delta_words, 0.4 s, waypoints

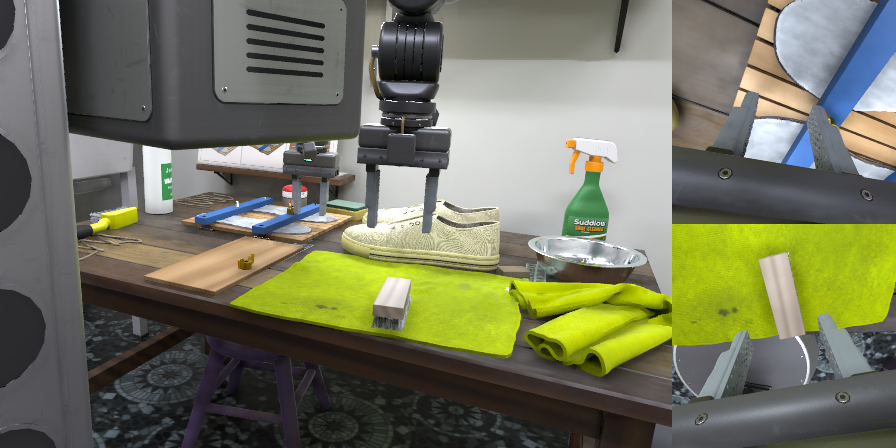R 89 157 676, 0 100 0, 97 0 -24, 60. L -46 240 1114, -1 100 1, -97 -1 24, 46. Base. Camera 291, 1 24 97, 100 -4 0

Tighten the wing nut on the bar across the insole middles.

R right 0 L left 30 away 3 ccw 5 open 1 B500500500
